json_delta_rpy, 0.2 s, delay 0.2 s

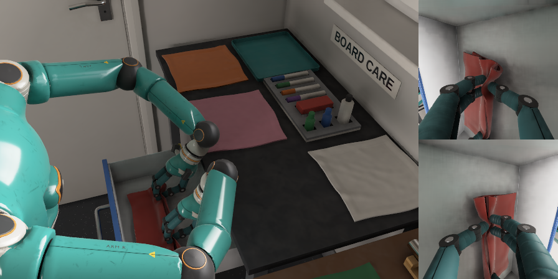R 409 -66 712, -57 0 -82, -82 -2 57, 1, tips 0 -7 143, 12 10 146, -12 10 146. L 412 81 712, -57 0 -82, 82 0 -57, 2, tips 0 8 142, 12 -11 146, -12 -12 146. Base. Camera 323 -682 1622, 21 70 -68, 95 -30 -1

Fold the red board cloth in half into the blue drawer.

{"right": {"position": {"x": 0.9, "y": -0.2, "z": 0.4}, "grip": 0.09, "thumb": {"thumb_x": 0.0, "thumb_y": -14.4, "thumb_z": 5.3}, "index": {"index_x": 0.0, "index_y": 13.3, "index_z": 3.3}, "middle": {"middle_x": 0.0, "middle_y": 12.0, "middle_z": 4.3}}, "left": {"position": {"x": 0.9, "y": -0.3, "z": 0.4}, "grip": 0.00, "thumb": {"thumb_x": 0.0, "thumb_y": 7.2, "thumb_z": 3.2}, "index": {"index_x": 0.0, "index_y": -5.4, "index_z": 2.1}, "middle": {"middle_x": 0.0, "middle_y": -6.1, "middle_z": 2.1}}}
